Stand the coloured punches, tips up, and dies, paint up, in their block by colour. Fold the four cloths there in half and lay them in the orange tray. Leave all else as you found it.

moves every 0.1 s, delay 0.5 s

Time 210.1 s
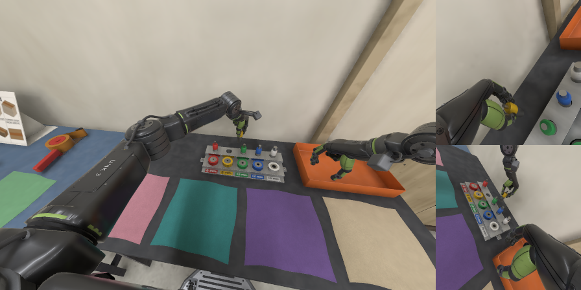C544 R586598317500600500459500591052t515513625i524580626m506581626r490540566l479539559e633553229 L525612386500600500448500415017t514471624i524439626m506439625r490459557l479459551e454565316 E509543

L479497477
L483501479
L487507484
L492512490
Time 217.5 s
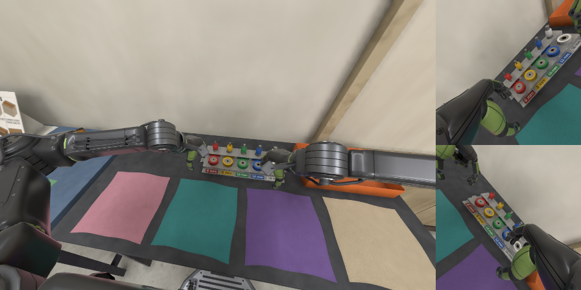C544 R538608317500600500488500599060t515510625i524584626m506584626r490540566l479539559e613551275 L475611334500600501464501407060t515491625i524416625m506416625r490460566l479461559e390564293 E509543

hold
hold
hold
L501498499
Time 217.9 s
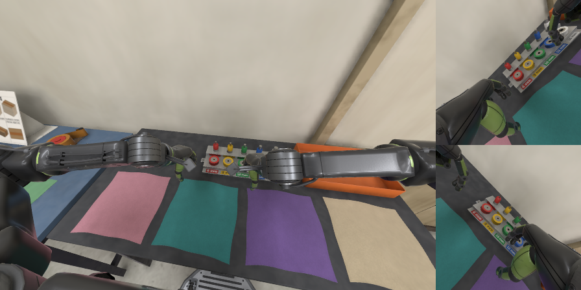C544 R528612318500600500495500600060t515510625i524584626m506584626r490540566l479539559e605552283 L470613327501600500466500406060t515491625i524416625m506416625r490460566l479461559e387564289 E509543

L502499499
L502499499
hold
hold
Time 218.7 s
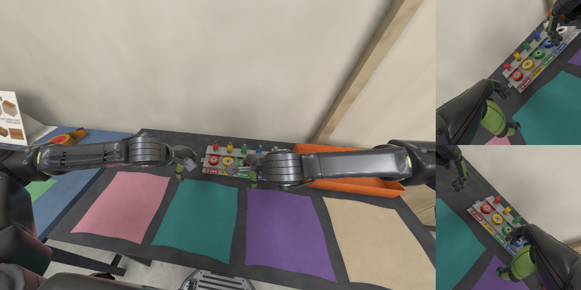C544 R528612318500600500495500600060t515510625i524584626m506584626r490540566l479539559e605552282 L470613327500600500466500406060t515491625i524416625m506416625r490460566l479461559e387564289 E509543

B489537500
B486545499
B484551499
B482556499
B481559500
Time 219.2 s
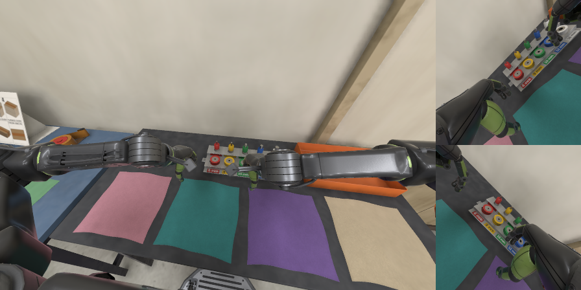C544 R528613318499600500495500600060t515510625i524584626m506584626r490540566l479539559e601552282 L470612327500600500466500406060t515491625i524416625m506416625r490460566l479461559e383564289 E509543

B481560500
B481561500
B482559499
B483556499
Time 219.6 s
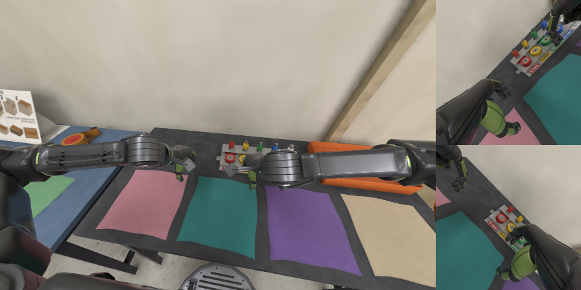C544 R528612318500600500495500600060t515510625i524584626m506584626r490540566l479539559e602552282 L470613327500600500466500406060t515491625i524416625m506416625r490460566l479461559e383564289 E509543

B484551500
B486545500
B488538499
B491529499
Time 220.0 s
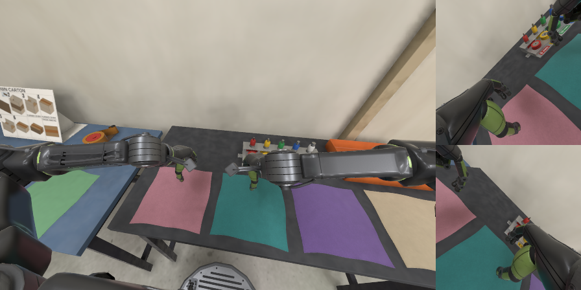C544 R528612318500600500495500600060t515510625i524584626m506584626r490540566l479539559e602552282 L470613327500600500466500406060t515491625i524416625m506416625r490460566l479461559e384564289 E509543

B494520500
B497510500
hold
hold
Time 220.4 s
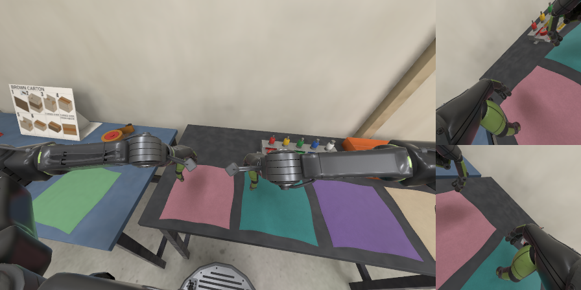C544 R529612319500600500495500600060t515510625i524584626m506584626r490540566l479539559e605553282 L471613327501600500466500406060t515491625i524416625m506416625r490460566l479461559e386564290 E509543

hold
hold
hold
hold
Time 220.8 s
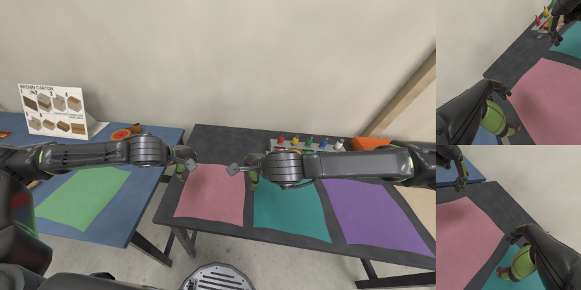C544 R529612319500600500495500600060t515510625i524584626m506584626r490540566l479539559e607553282 L471613327501600500466500406060t515491625i524416625m506416625r490460566l479461559e389564290 E509543

hold
hold
hold
E492506
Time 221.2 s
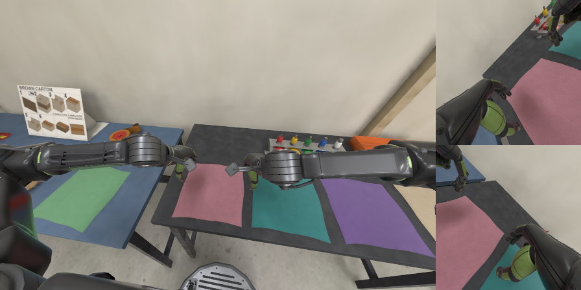C544 R528612318500600500495500600060t515510625i524584626m506584626r490540566l479539559e605552282 L470613327500600500466500406060t515491625i524416625m506416625r490460566l479461559e386564289 E509543

E477519
E464529
E466528
hold
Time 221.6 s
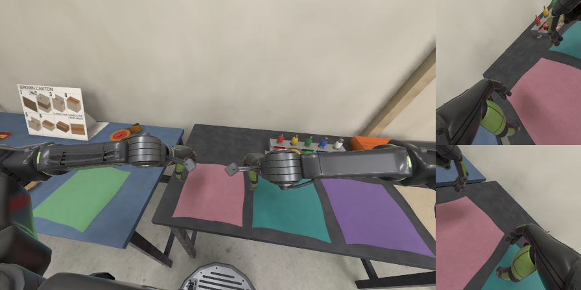C544 R528612318500600500495500600060t515510625i524584626m506584626r490540566l479539559e605552282 L470613327500600500466500406060t515491625i524416625m506416625r490460566l479461559e387564289 E509543

hold
hold
hold
hold
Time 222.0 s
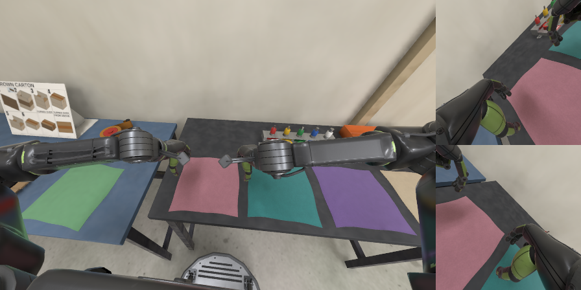C548 R519611321500600500485500599060t515510625i524584626m506584626r490540566l479539559e599551293 L461611324500600500475500403060t515491625i524416625m506416625r490460566l479461559e381562279 E503548

hold
R500500499 L500500499
R498505499 L500505499
R494511498 L499512499
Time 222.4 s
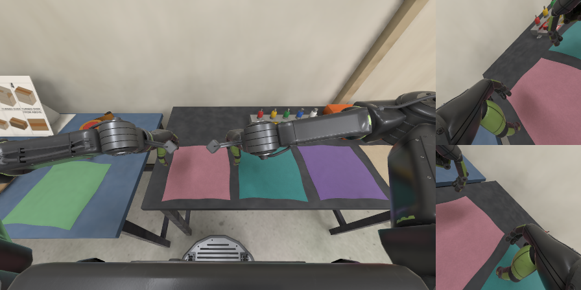C551 R514609323500600500480500598060t515510625i524584626m506584626r490540566l479539559e596549299 L455610323500600500480500402060t515491625i524416625m506416625r490460566l479461559e378561273 E500550

R491517498 L498519499
R489522498 L497524498
R488524498 L497526498
R490525498 L498526499
R493525499 L499526499
R497525499500499501500 L500524499
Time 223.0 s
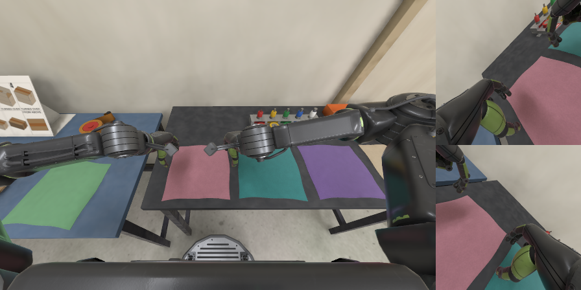C551 R511615322500600500480500598060t515510625i524584626m506584626r490540566l479539559e593552300 L454616323500600500480500402060t515491625i524416625m506416625r490460566l479461559e378563272 E500550

R499520499 L501519499
R501514498 L502513499
R501506499 L501506499500499500500
R501501499
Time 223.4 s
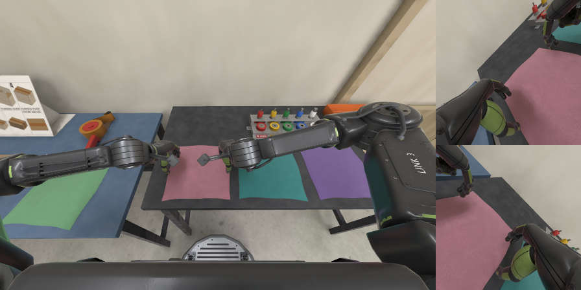C551 R507625322500600500480500598060t515510625i524584626m506584626r490540566l479539559e587560303 L453627322500600500480500402060t515491625i524416625m506416625r490460566l479461559e378569270 E500550

hold
L501499499
hold
R501501499 L501501499
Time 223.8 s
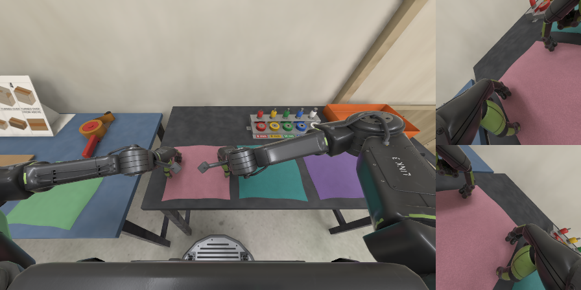C551 R507632322499600500479500598060t515510625i524584626m506584626r490540566l479539559e587564303 L453633322500600500480500402060t515491625i524416625m506416625r490460566l479461559e379572270 E500550

R501502499 L501502499
R500503499 L501503500
R500503499 L501502500e501497503
L501502499e500498502
R501500500 Lt501499500m501499501
Li499499500
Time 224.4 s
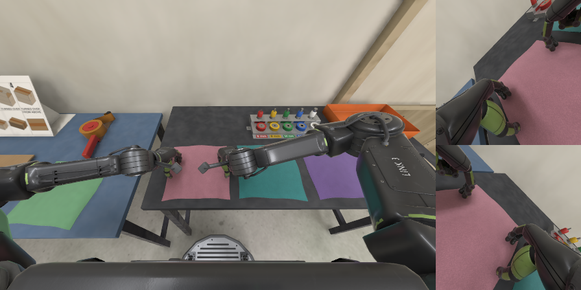C551 R507633322499600500479500598060t515510625i524584626m506584626r490540566l479539559e587565303 L453634322500600500481500402060t515491625i524416625m506416625r490460566l479461559e379572270 E500550

hold
Rm501500500
Rm501500499 Lt501498500
R502500500 Lm500498501
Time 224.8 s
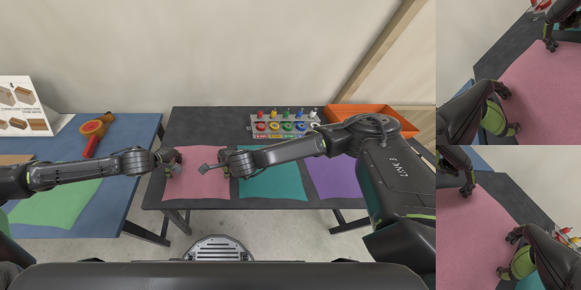C551 R507634322499600500479500598060t515510625i524584626m506584626r490540566l479539559e587565303 L454634323500600500481500402061t514492624i524416625m506416625r490460566l479461559e379571271 E500550

hold
Li501500500
Lt501497500m500497501
Rt499500500
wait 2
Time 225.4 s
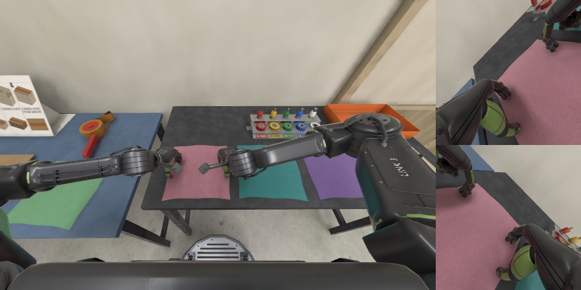C551 R507634323499600500479500598060t516509625i524584626m507584625r490540566l479539559e587565303 L454634323500600500481500402061t515492624i524416625m506416625r490460566l479461559e379571271 E500550

R501501500t498500499
R501502500 L501501499t501497500
R501502499
R501502499m499501501 Lt501497500
Ri500501500 Lm501497501
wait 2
Rt499507501i500496500m500495501 Lt500494500i500505500m500504501
Rt500507501 Lm500505500
Rm500495500 Li500505500
Rt500505500i500495500m500494500 Lt500496500i500505500m500505500
Rt500499500i500495500 Li500505500m500505500
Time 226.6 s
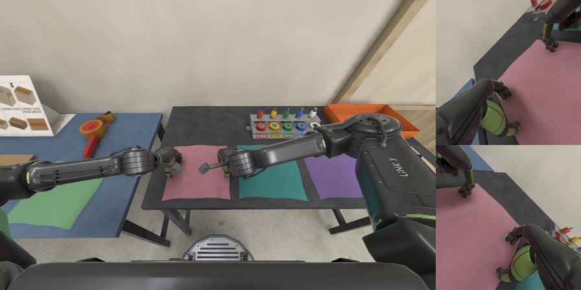C551 R507634323499600500479499598060t515508624i523584626m506584625r490540566l479539559e587565303 L454634323500600500481500402059t515490624i524416625m506416625r490460566l479461559e379571272 E500550

Ri500495500 Lt500496500i500505500
Ri500494500m500499500 L501502498t500496500i500505500m500501500
Ri500494500 Lt500496500i500505500
Ri500494500 Lt500495500i500505500
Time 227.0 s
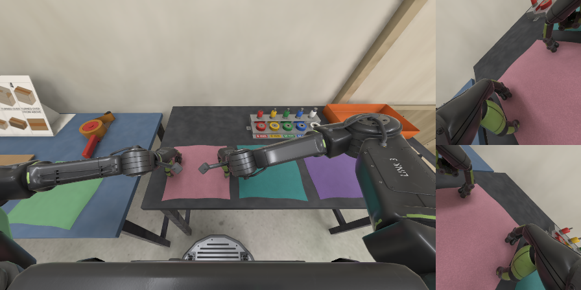C551 R507634323499600500479499598056t515510625i523579626m506582626r490540566l479539559e587565303 L454634323500600500481500402052t515486624i524422625m506418625r490460566l479461559e379571271 E500550

Ri500494500 Lt499500500i500505500
Ri500494500 Lt500501500i500505500m500501500
Ri500494500 Li500505500
Ri500494500 Li500505500
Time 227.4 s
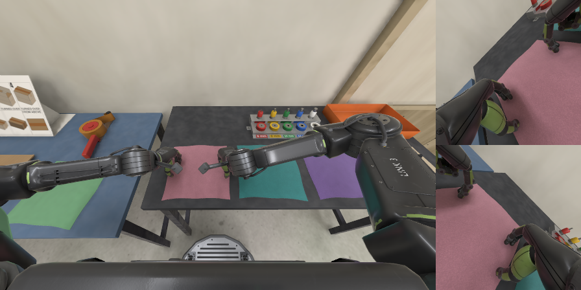C551 R507634323499600501479499598053t515509625i523572626m506581626r490540566l479539559e587565303 L454634323500600500481500402047t515485625i524428625m506418625r490460566l479461559e379571271 E500550

Ri500493500 Li499506500
Ri500492500 Li499506500
Rt500505499i500495498m500498499 Lt500494500i499504499m500502500
Rt500515499i499491497m500493499r500500498l500500498 Lt501485498i499508497m500507499r500500498l500500498
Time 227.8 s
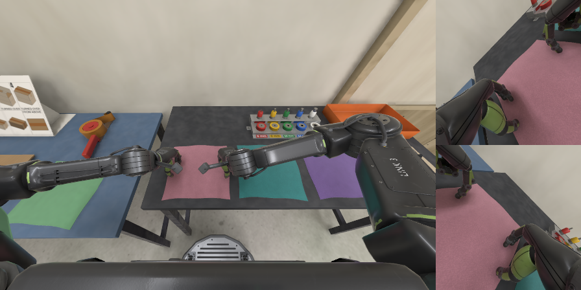C551 R507634323499600500479499598049t515509625i524564626m506581626r490540566l479539559e587565303 L454634323500600500481500402045t515485625i524433626m506418625r490460566l479461559e379571271 E500550

R501504496t501523497i498487495m500489498r500500497 Lt501478496i499511496m500511498r500500497
Rt501523496i498486495m500488497l501500497 Lt502477495i499512497m500511498l501500497
Rt502522496i498490497m500490498r500500497 Lt502481495i499508498m500509498r500500497
Rt502518496i499493499m500493499r500500497l501501497 Lt501489497i499507499m500507499r500500497l501500498
Ri499494500m500494500 Lt500493498i499506499m500506499l500500498
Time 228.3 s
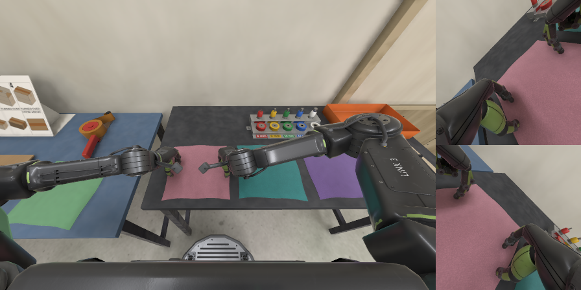C551 R507634323499600501479499598045t515511624i524562626m506580625r490540566l479539559e587565302 L454634323500600500481500402042t515484625i524435626m506419625r490460566l479461559e379571271 E500550

Rt499489503i502504504m500500503r500500504l499500504 Lt500494499i499507499m500505500r500500497l500500498
Rm500500503 Lt500492498i499508498m500505499l500500498
Ri502507502m500499502 Lt500490498i499509498m500505500r500499497l500499498
Ri501506501m500497501 Lt501490497i498510497m500504499l500499498
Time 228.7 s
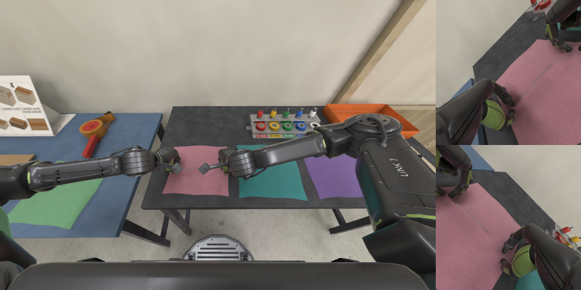C551 R507634322499600500479500598011t516531622i522547622m506566623r490540562l479539556e587565303 L454634323500600500481500402008t517462620i523447623m506431623r490460562l479461556e379572272 E500550

Rm500496501 Lt501489497i497511497m500504500r500499498l500499498
Rm500496501 Lt502489496i497511496m500504499r500499499
Rm500496500 Lt502489496i497512496r500499499l500499499
Rt500504500i500499499m500499499 Lt502492497i498511496m500503500
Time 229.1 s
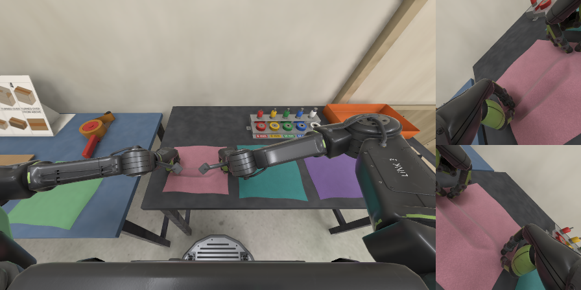C551 R507634323499600500479500598012t516528623i523548625m506562625r490540565l478539559e587565303 L454634323500600500481500402002t516460621i523449624m506438622r490460559l479460553e379571271 E500550

Rt500513498i499495498m500495498r500500498l501500498 Lr499499499
Rt501521495i498491497m499492496r500500497 Lt503491497m500503500r499499499
Rt502522494i498491497m499491496l501500497 Lt503490497m500503499r500498499
Rt502519494i498492497m499493497r500500497l501500497
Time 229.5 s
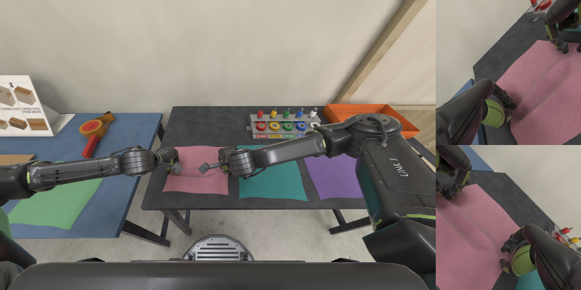C551 R507634323499600501479499598016t516525624i524553625m506559626r490540566l478539560e587565303 L454634323500600500481500402000t515455620i523452625m506443622r490459557l478459552e379571271 E500550

Rr500500497 Lt504490497m500503499r500499500
Rt502515495i498492497m500495498l500500498
Rt502516495i498491497m500496499r499500497l500500498
Rm500496499l500500498 Lt503491496m499504499
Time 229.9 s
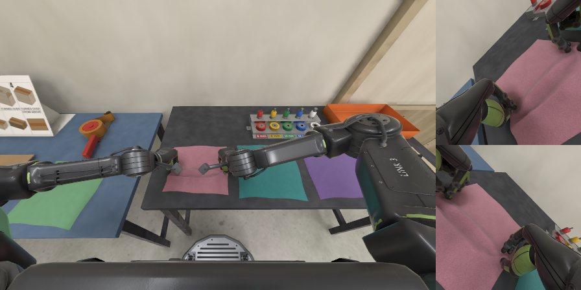C551 R507634322499600500479500598001t515535623i523548624m506553623r491540564l479539558e587565303 L454634323500600500481500402000t513454620i524455624m506445622r490458556l478458551e379572272 E500550

Rt502517494i497490496m500496499r500501497l500501498
Ri496490496m500495498l500501498
Rt502517494m500494498r500501498
Rr499501499l500501499
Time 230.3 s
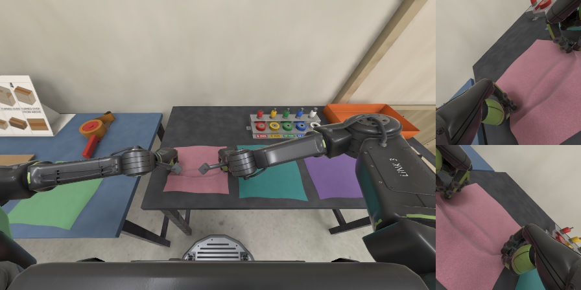C551 R507634322499600500479500598000t516536623i523548624m506550622r491540561l479539555e587565303 L454634323500600500481500402000t514452620i524456623m506444623r490457556l478458551e379572271 E500550

Rr499501499l500501499 Lm500504498
Rm499494498
Rr500501499l500501499
Rr500502499
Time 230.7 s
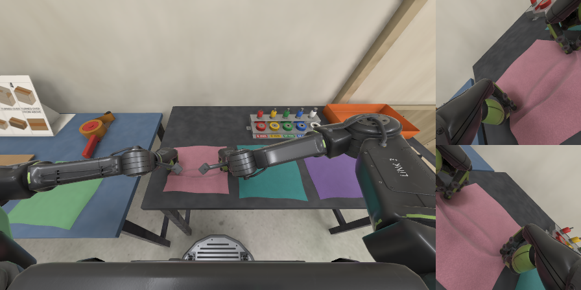C551 R507634323499600500479500598000t515542621i524544624m506548622r490541558l479540552e587565303 L454634323500600500481500402000t514452620i524456623m505445623r490457556l478458551e379572271 E500550

Rt503513495
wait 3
R502499499m500494497 L501497499
R502496499 L500494499
R501493499 L500491499
R500490499 L501490499
R500488499 L501489499
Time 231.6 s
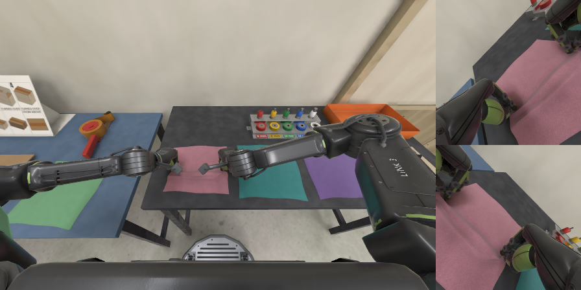C551 R507634323499600500479500598000t514543622i524544624m505547623r490543556l478542551e587565303 L454634323500600500481500402000t514452620i524456623m505445623r490457556l478458551e379572271 E500550

R501487499 L501488499
R501486499 L501486499
R501487499 L501486499
R501491499i497495497 L500491499
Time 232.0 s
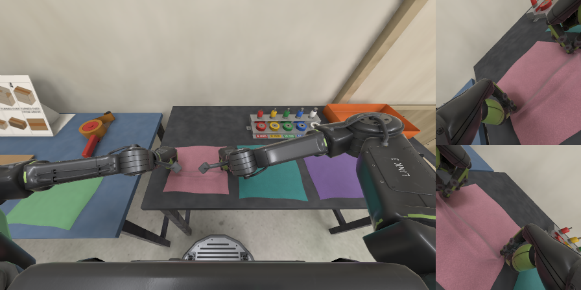C551 R507632322499600500479500598000t515543622i524544624m506547624r490543556l478542551e587564303 L454632322500600500481500402000t513452620i524457623m505445623r490457556l478458551e379570271 E500550

Ri497496498 Li497504498
Rt501506498i498499499m499497498r500501498l500501499 L501499499i497503498
Rt501496502i499502501m499502501l500501498 Li497503498
Rt501495501i500502500r500499501l501500501 Lt504494498i498502499m500503499r500500499l500499499
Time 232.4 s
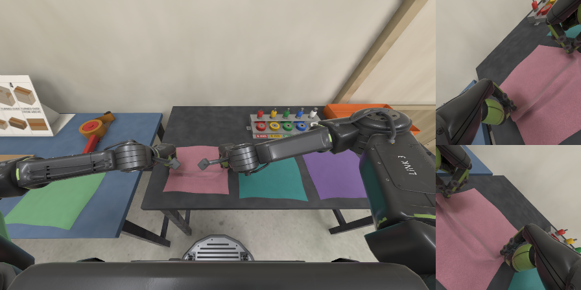C551 R507627322499600500479500598000t515543622i524544624m506547624r490543556l478542551e588561303 L454626322500600500481500402000t513452620i524457623m505445623r490457556l478458551e378568271 E500550

Rr500498503l501498503 Lt503502501i501498501m501499501r500499498l500499498
Rr500498504l501498504 Lt502507502i502495502m501496502r500500499l500500499
Rr500499503 L502499499t502507502i503496502r500501502l501501502
Rr500499502l501499502 Lr500502504l501502503
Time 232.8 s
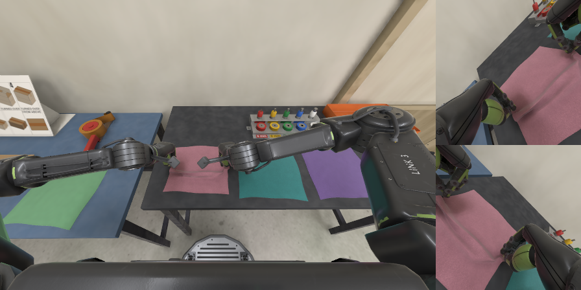C551 R507626322499600500479500598000t515543622i524548625m506548624r490544554l478543550e588560303 L453626322500600500481500402000t512452620i522456623m505445623r490457556l478458551e378568271 E500550

Rr500500502 Lr500501504l501501503
Lt501499500i500501500m500502500r500501503l501501503
Rr500500501 Lt500501502i500498501m500504501r500502508l501502507
R500499498500501500500 L501499498499500500500
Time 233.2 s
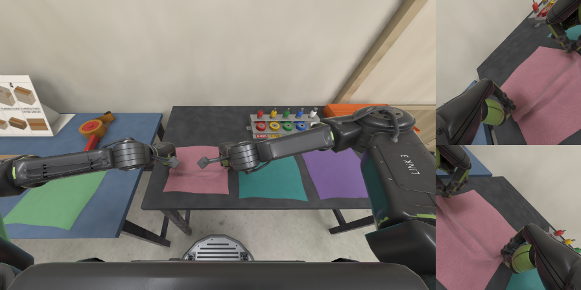C551 R507626322499600500479500598000t515538622i523547624m505549625r490542558l478541553e588560303 L454626322500600500481500402000t512455621i523454624m506441625r490457555l478458550e378568271 E500550

R500499495499502501500m501500500 L501499496498499499500t501500501m500505500
R499499491498503502500 L501499493496497498500t501498500l500500501
R499499487498504503500 L502499489494495498500t502492497i498504498m500504497r500500499l500499499
R499499489498504503500m500499500 L502498491495496499500t503485494i497508496m499507496r500500497l500500498
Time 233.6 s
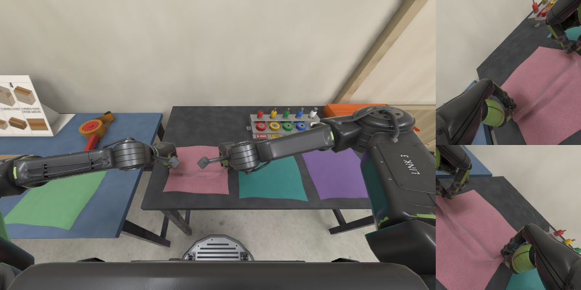C551 R507626322499600500479500598000t515538622i523546624m505549625r490542560l479540554e588560303 L454626322500600500481500402000t513459623i525451625m506442625r490459561l479460555e378568271 E500550

Lt503481492i496510495m499509495l501500497
L501499499t502489496i498506498m499505498r500500497l501499497
Lt501499500i500501500m500501500r500500497l501499497
R500499498 L501499498499500500500t501501500i500501500m500499500r500500497
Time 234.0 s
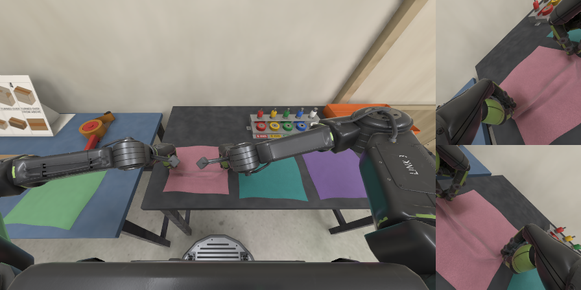C551 R506626318496600497484502599000t515538622i523546624m506549625r490541560l479540554e587561303 L454626319503600493486493401000t514457623i524451625m506447624r490460565l479461559e378568271 E500550

R500499495499502501500 L501498496498498499500t501501500i500501500r500500497l500500498
R500499491498503502500 L501498494497497499500r500499499l499499499
R499499488498504503500 L502499491495496498500m500501500
R499499487498505503500 L502499490493496498500
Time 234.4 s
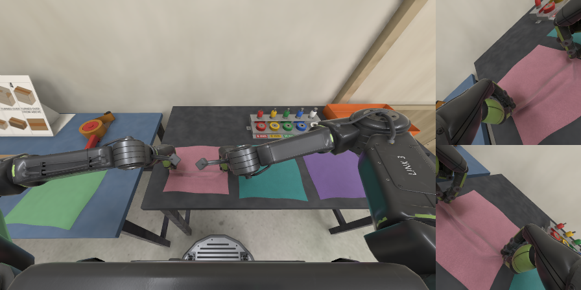C551 R506626318495600497485503599000t515538622i523546624m506549625r490541560l479540554e587562303 L454626319503600492486492401000t514456623i524451625m506448624r490460562l479460556e378568271 E500550

R499499486497505503500 L502499490493495498500l501500501
R498499487497505503500 L502499490493495497500t501498500i499501499
R498500486497505503500 L502500490493495497500
R499502487498504503500 L501500490493495498500
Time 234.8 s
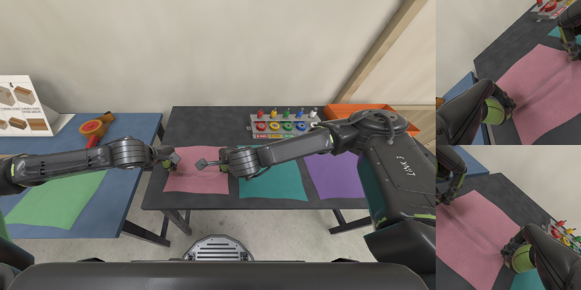C551 R506626315492600495489504599000t515538622i523546624m506549625r490541560l479540554e587563303 L455626316506599487490488401000t514458623i524450626m506447624r490459560l478459554e379568271 E500550

R500505489498503502500 L502501490493495498500
R500510491499502501500 L502505491495497498500
R500514493 L501513493497498499500
R501515495 L501517495
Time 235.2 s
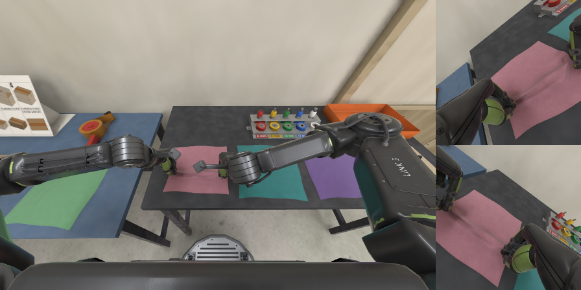C551 R504626309487599491497508600000t515538622i523546624m506549625r490541560l479540554e586565303 L456626312511597477496478403000t514457623i524451625m506447625r490459560l479459555e378568271 E500550

R501512497 L502515496
R501507498 L501509498
hold
Rt502507498i499496498m500497498l500500501 L500500499i499504499
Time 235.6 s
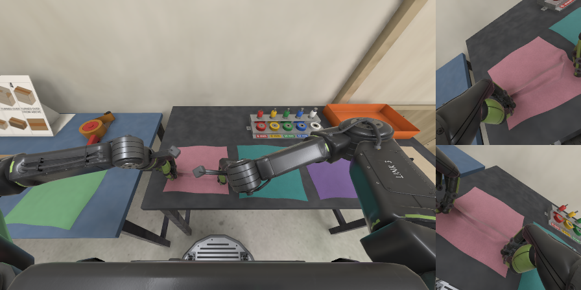C551 R504630306485598490500510600000t515538622i523546624m506549625r490541560l479540554e585569303 L456629308515594471501470405000t514457623i524450625m506447625r490459560l479459555e378569271 E500550

Rt503515495i498492496m499494496r500500499l500501500 Lt502492497i498507498m500504498r500500501
Rt503518494i497491496m499492496r500501498l500501498 Lt503485494i497511496m500507496r499499499l500500499
Rm499493496r500501497 L501499499t503482492i496512495m500508496r499499498l500500498
hold
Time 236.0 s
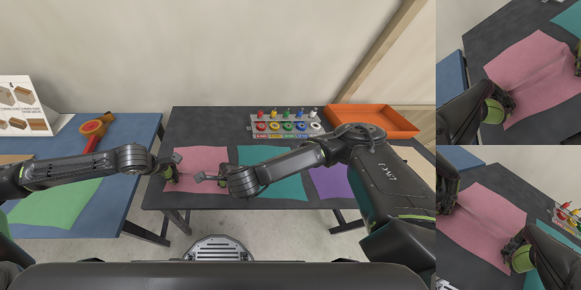C551 R504634305485598490500510600000t514538622i523546624m506549624r490541560l479540554e585572302 L456633308515594470501470405000t514457623i524450625m506447625r490459560l479459555e379571270 E500550

Rr500501498l500501498 Lr500499497l500499498
R501500498 L501499497m499508496l500499498
R501500497r499501498 L501499495r500499498
R501500495 L501499494
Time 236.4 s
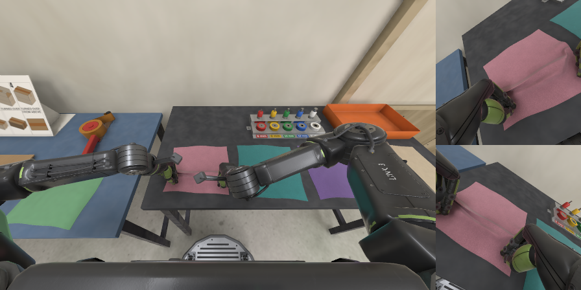C551 R504634305485598490500510600000t514541622i523544623m506548624r490542559l479541553e585572302 L456633308515594471501470405000t514455623i523452625m506448624r490459559l479459554e379571270 E500550

R500500494 L501499493r500499499
R500500494 L501499492
R501500494 L501499492
R501500494 L501499491
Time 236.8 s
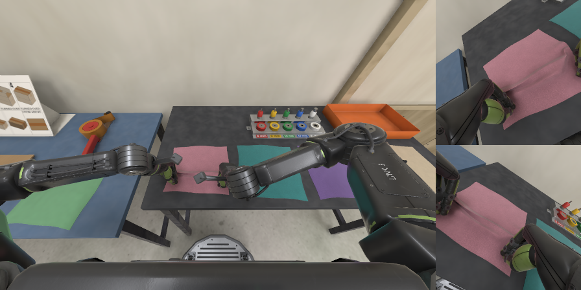C551 R504634305485598490500510600000t514541622i523544624m506548624r490543556l478542551e585572302 L456633307515594471501470405000t513455623i522452625m506448624r490458557l478458551e379571270 E500550

R501500494 L500499492
R501500494 L500499492
R501500494 L501499493
R501500495 L501499494
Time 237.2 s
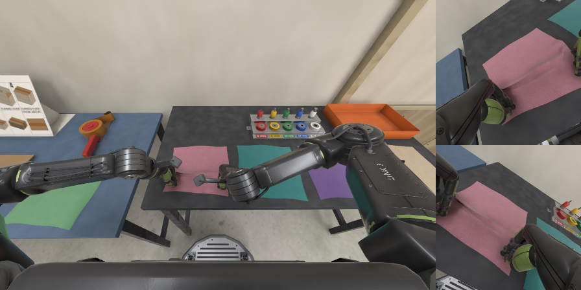C551 R504634303485598490499510600000t514541622i523544624m506548624r489543556l478542551e584572302 L456633304515594471501470405000t513455623i522452625m506448624r490457556l478458551e378571269 E500550

L501499496
R501500498 L501499497
hold
hold
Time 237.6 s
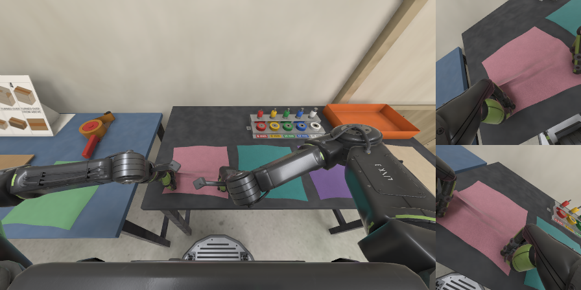C551 R504634301485598490500510600000t514541622i523544624m506548624r489543556l478542551e584573302 L456633301515594471501470405000t513455623i522452625m506448624r490457556l478458551e377571268 E500550

L501500498
L501500496
L501500494
L501500492
L501499492
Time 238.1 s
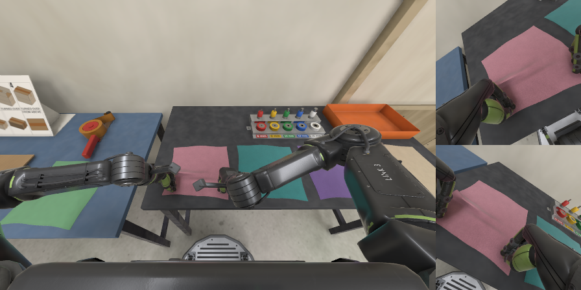C551 R504634300485598490499510600000t514541622i523544624m506548624r489543556l478542551e583573302 L456634300515594471501470405000t513455623i522452625m506448624r490457556l478458551e377571267 E500550

L500499492
L500500494
L501500496
L501499497
